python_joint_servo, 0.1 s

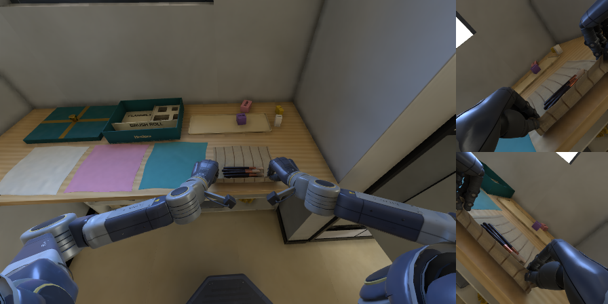R joints 73 75 -118 124 5 -46 75, 461 -182 890, 33 7 -94, 92 21 34, 0, tips 15 42 125, 20 52 126, 5 48 126, -13 47 122, -27 49 110. L joints 41 51 -104 117 -4 -72 69, 465 27 892, 36 -9 -93, -90 24 -37, 0, tips 15 -43 125, 22 -53 127, 4 -48 126, -13 -47 122, -28 -49 109. Torso joints 557. Base. Camera 112 -5 1417, 67 -4 -74, -5 -100 0
right.servo_j([1.269, 1.300, -2.057, 2.158, 0.083, -0.804, 1.302])
right.gripper.move(0.000)
right.move_thumb(0.015, 0.042, 0.125)
right.move_index(0.020, 0.052, 0.126)
right.move_middle(0.005, 0.048, 0.126)
right.move_ring(-0.013, 0.047, 0.122)
right.move_little(-0.027, 0.049, 0.110)
left.servo_j([0.721, 0.891, -1.807, 2.046, -0.070, -1.250, 1.203])
left.gripper.move(0.000)
left.move_thumb(0.015, -0.043, 0.125)
left.move_index(0.022, -0.053, 0.127)
left.move_middle(0.004, -0.048, 0.126)
left.move_ring(-0.013, -0.047, 0.122)
left.move_little(-0.028, -0.049, 0.109)
torso.move(0.557)
base.move(0.000, 0.000, 0.000)

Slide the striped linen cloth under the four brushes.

right.servo_j([1.170, 1.432, -1.997, 2.103, 0.315, -0.774, 1.266])
right.move_thumb(0.017, 0.068, 0.115)
right.move_index(0.020, 0.037, 0.120)
right.move_middle(0.005, 0.041, 0.122)
right.move_little(-0.027, 0.050, 0.110)
left.servo_j([0.672, 0.964, -1.692, 1.998, 0.153, -1.238, 1.107])
left.move_thumb(0.016, -0.055, 0.121)
left.move_index(0.020, -0.044, 0.123)
left.move_middle(0.004, -0.044, 0.124)
left.move_ring(-0.013, -0.048, 0.121)
